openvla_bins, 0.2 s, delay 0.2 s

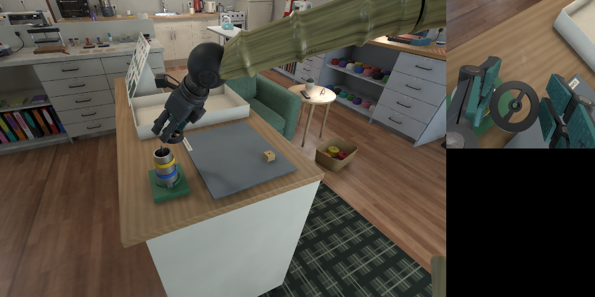R -147 -58 598, -52 46 72, 50 -52 69, 54. Camera 476, 0 -80 -60

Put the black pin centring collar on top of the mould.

119 131 114 128 144 140 99
